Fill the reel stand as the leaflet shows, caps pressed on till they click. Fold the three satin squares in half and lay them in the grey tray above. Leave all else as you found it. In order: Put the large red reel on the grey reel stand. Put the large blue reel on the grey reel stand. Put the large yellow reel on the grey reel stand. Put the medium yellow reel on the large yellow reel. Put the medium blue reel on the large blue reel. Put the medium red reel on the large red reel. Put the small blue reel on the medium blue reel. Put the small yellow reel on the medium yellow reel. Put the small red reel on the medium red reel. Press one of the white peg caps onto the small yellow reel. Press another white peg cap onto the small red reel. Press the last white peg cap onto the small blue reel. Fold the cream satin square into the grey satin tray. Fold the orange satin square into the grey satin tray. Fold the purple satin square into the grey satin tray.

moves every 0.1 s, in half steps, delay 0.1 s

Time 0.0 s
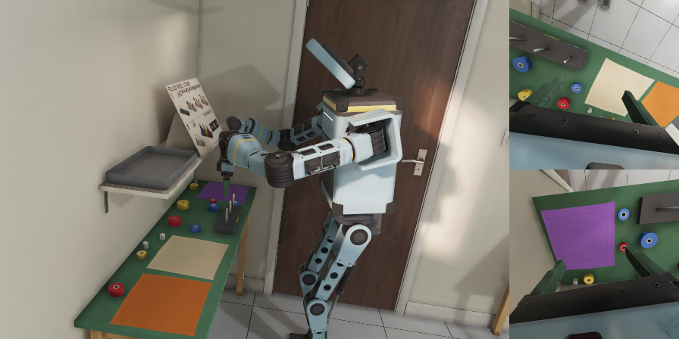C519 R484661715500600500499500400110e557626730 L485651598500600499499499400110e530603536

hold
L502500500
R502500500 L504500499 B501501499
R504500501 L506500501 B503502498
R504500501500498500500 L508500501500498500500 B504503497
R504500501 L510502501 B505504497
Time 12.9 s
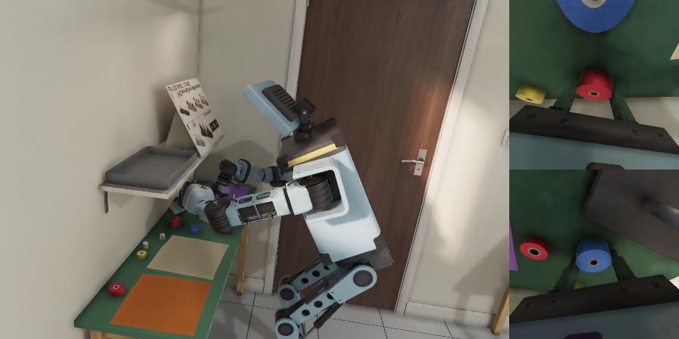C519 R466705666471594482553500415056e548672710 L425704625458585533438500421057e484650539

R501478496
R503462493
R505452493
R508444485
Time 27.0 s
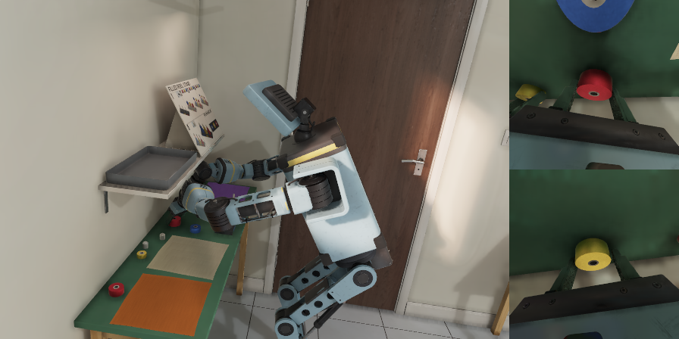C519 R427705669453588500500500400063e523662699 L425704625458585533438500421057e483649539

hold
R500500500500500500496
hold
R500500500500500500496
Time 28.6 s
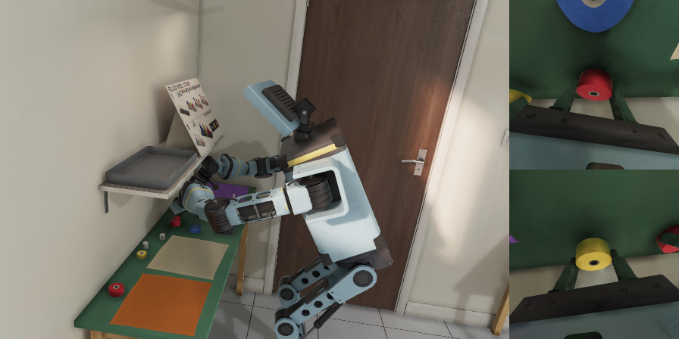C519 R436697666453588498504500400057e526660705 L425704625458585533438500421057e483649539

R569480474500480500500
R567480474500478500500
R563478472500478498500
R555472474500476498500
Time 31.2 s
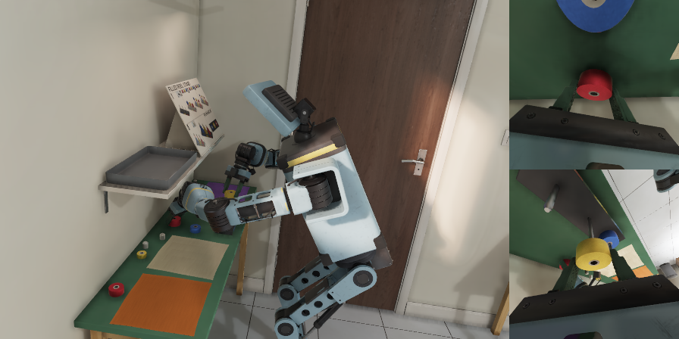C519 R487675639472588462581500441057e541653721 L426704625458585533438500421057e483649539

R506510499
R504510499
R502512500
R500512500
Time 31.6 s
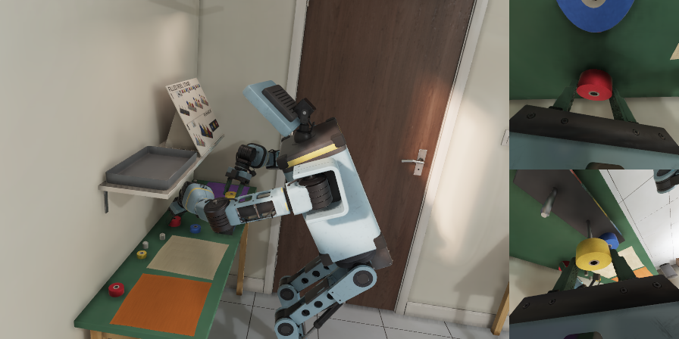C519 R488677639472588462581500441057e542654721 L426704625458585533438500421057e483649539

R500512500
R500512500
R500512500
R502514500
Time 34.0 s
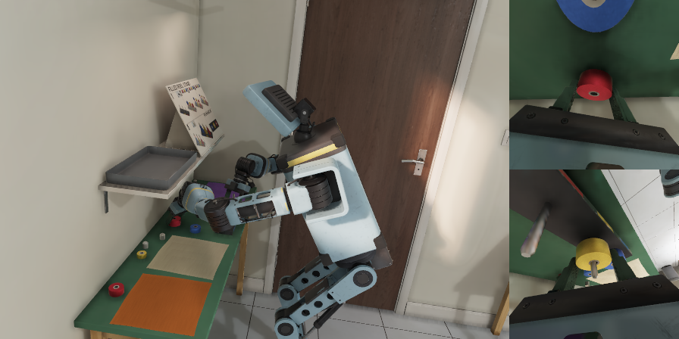C519 R488692639472588462580500440057e548659721 L425704625458585533438500421057e483649539

R504514497
R502512498
R502512498
R504512497
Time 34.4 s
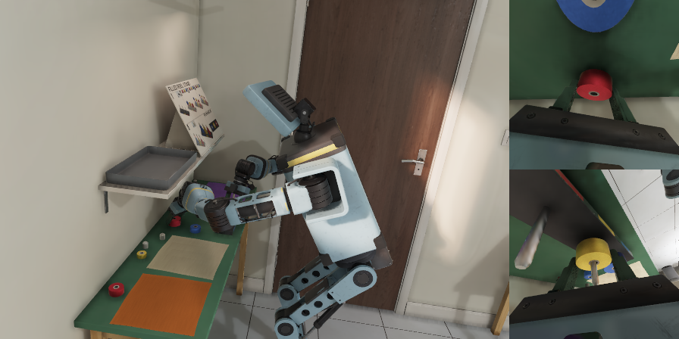C519 R488694639472588462580500441057e548660721 L425704625458585533438500421057e483649539

R504512497
R504512497
R504512497
R504512497
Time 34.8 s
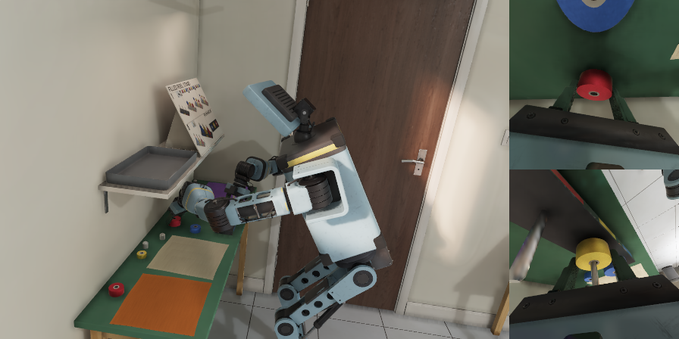C519 R488697639472588462580500440057e549661720 L425704625458585533438500421057e483649539

R504512497
R504512497500498498500
R504508497
R500500500500500500500
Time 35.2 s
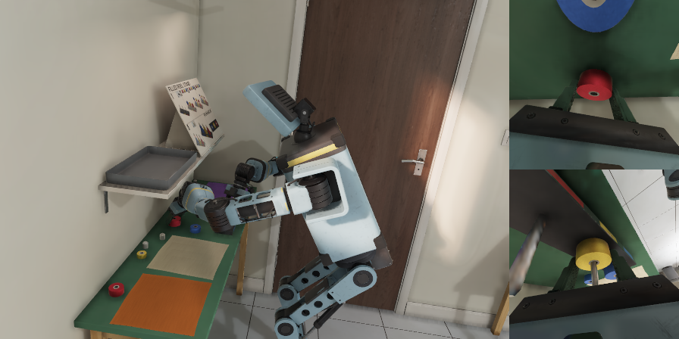C519 R488699639472588462581500441057e550662720 L425704625458585533438500421057e483649539

R502500500
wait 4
R502500498500500498515
hold
hold
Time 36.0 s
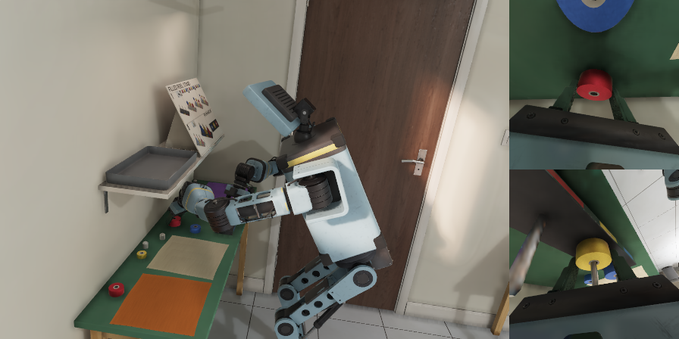C519 R488699639472588462580500441064e550662720 L425704625458585533438500421057e483649539

hold
R500498500
R500490500
R500480502
R500470502
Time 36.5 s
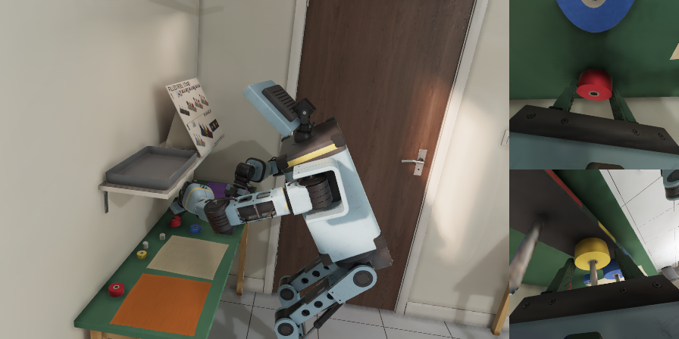C519 R488698639473588462580500441072e549661720 L425704625458585533438500421057e483649539

R500462502
R500452500
R500442500
R498434502
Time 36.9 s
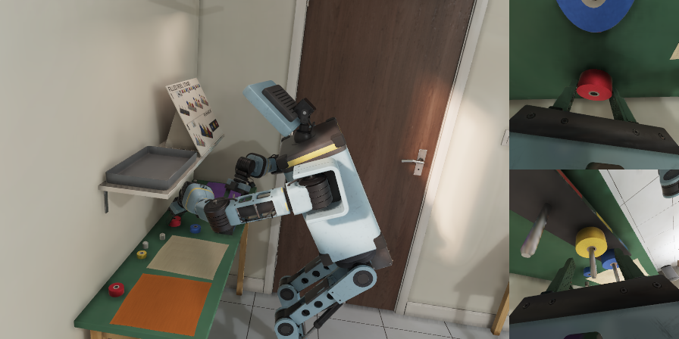C519 R488688639472588462580500441072e546658721 L426704625458585533438500421057e483649539

R497434505500502500500
R485450508500508500500
R474474514500516500500
R462494518500524500500
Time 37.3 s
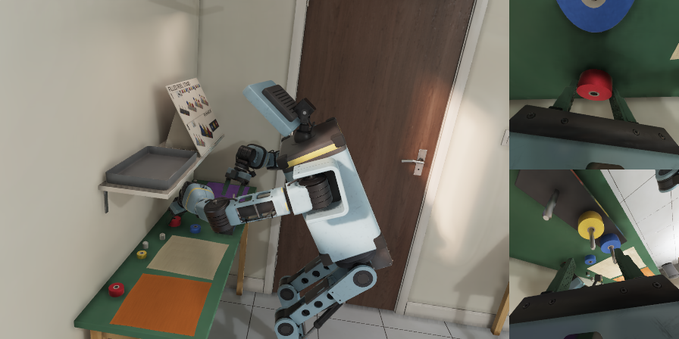C519 R487677640471588463579500439072e542654721 L426704625458585533438500421057e483649539

R457506521500528500500
R455512523500528500500
R455512525500530502500
R457512523500530502500
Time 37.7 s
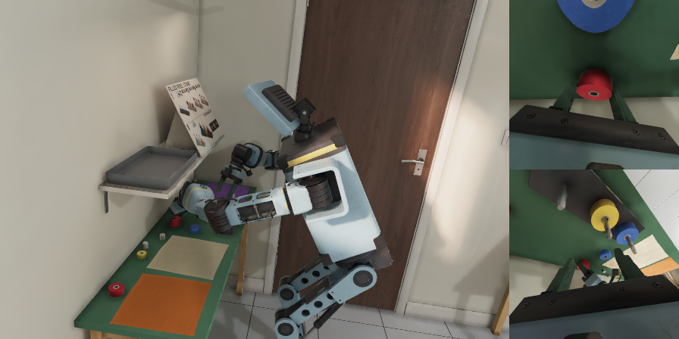C519 R477677646464588470563500423072e540655719 L426704625458585533438500421057e483649539

R457512523498528502500
R457512525498528500500
R456514529500530500500
R457518537500528502500
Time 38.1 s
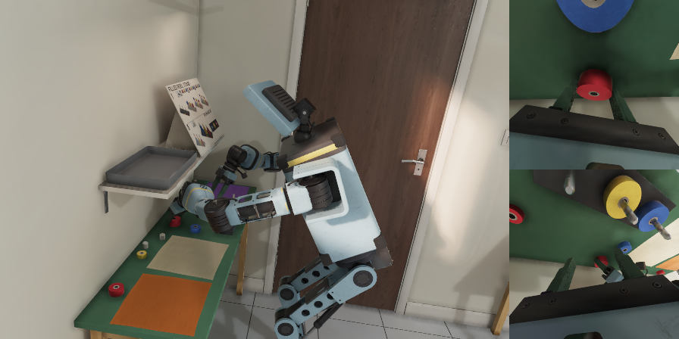C519 R468680650458588477548499412072e539656718 L426704625458585533438500421057e483649539

R459524549500526502500 L502498500
R459526563500524502500 L506490497
R460528569500522502500 L512482496
R462530570500522502500 L520472497500502500500
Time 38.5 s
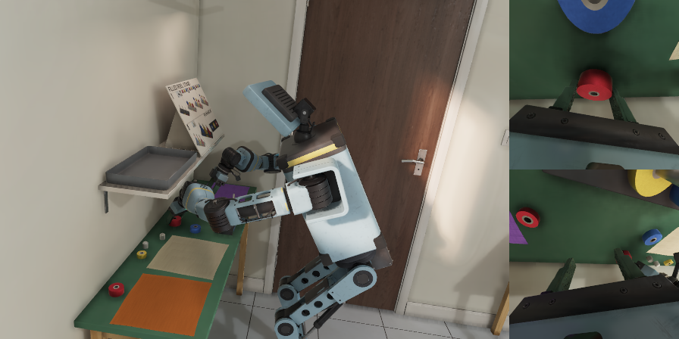C519 R459684661454588486529500404072e540658717 L426703625458585533438500421057e483649538

R460532571500524500500e509496507 L531466502
R460530571500522500500 L543468516500506500500
R462528572500522502500 L553474532500512500500
R468524573500522502500 L559482546500514498500
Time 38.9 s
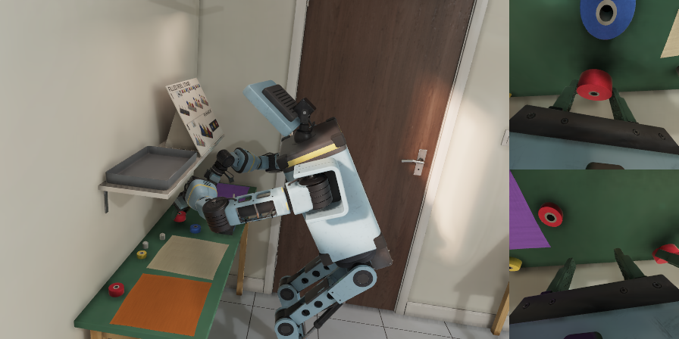C519 R451691676452587494513500401072e542657719 L432696626459585534437500423057e482647535

R473516577500520502500 L560486550500516498500
R480510582500518502500 L560486552500516500500
R484506583500516500500 L560484550500516500500e500492526
R484502585500516500500 L560476548500518500500e498486525
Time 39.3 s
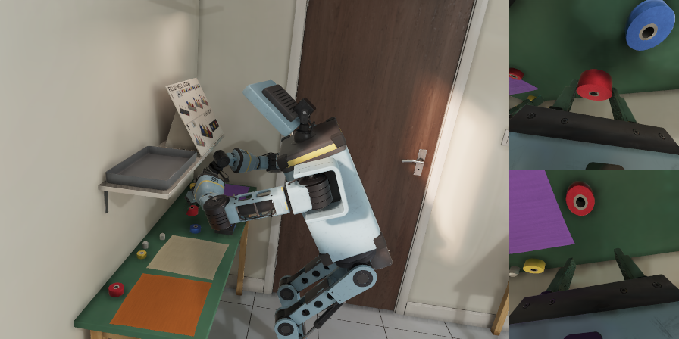C519 R445695693451587501497500400072e543657720 L445693636463585538428500430057e483647540

R484502585502518500500 L559468542500518500500
R484502581502516500500 L559460540500518500500
R485502577500516500500 L556454538502518500500
R486504571500514500500 L554454536500520500500
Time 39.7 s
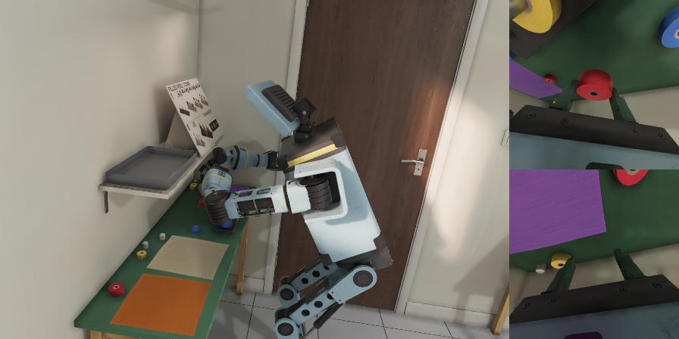C519 R441696711451587507485500401072e543655721 L458686645468585543420500441057e482644545

R487504563500512500500 L556456534500520500500
R490502552500510502500 L558460536500518498500
R492502544502508502500 L562468535500516498500e502480530
R493504533502506500500 L566480535500516500500
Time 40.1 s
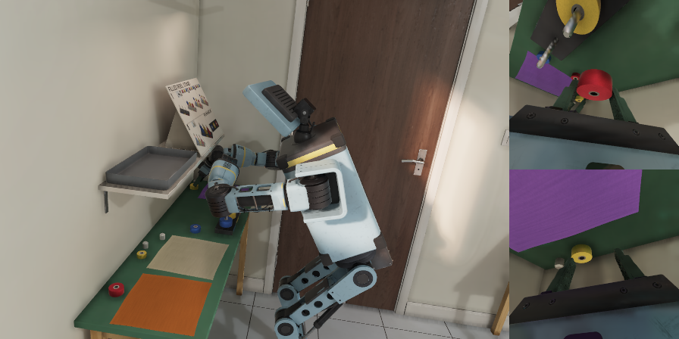C519 R439696725452587511476500403072e542654721 L471677653475585547412500453057e482640551

R493502523500506500500 L568488534500514500500
L563494531500512500500
R499500504 L554494526500510500500
R500500502 L541496518502508500500
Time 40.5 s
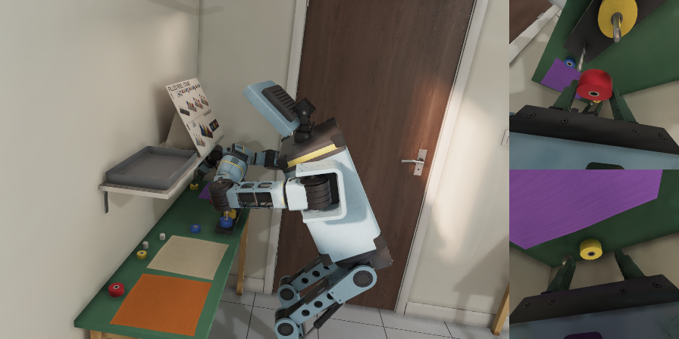C519 R438697730452587514472500404072e540653721 L485674660480585549407500462057e484639558

L528498512502506500500
L513500506
hold
hold
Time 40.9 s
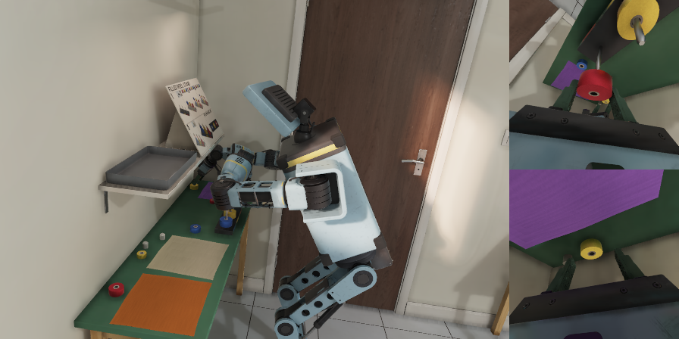C519 R438697731452587514472500404072e540653721 L491673663482585550406500466057e485639561

L500500500
L500504502
L501508504
L501510504
L501512504
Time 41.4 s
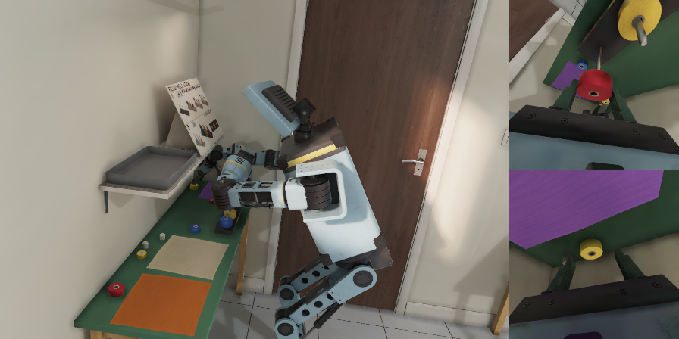C519 R438697731452587514472500404072e541653721 L491674664482585550406500466057e486640561

L500512502
L500512500
L500512498
L500512498
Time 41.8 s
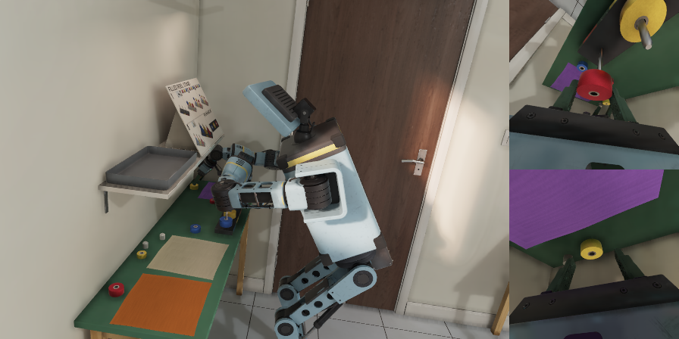C519 R438697731452587514472500404072e541653721 L492677664482585550406500466057e486641561

L500510500
L500514500
L500500500
hold
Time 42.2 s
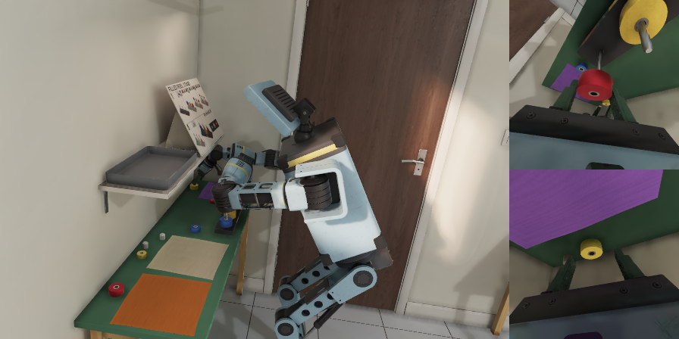C519 R438697731452587514472500404072e541653721 L492678664482584551406500466057e486642561

hold
hold
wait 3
L500496500
L498490498
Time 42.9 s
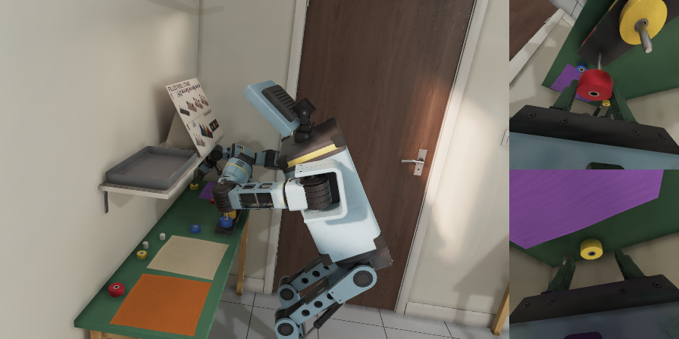C519 R438697731452587514472500404072e541653721 L492678664482585550406500466057e486642561

L498488498
L495488497
L495490497
L498498498
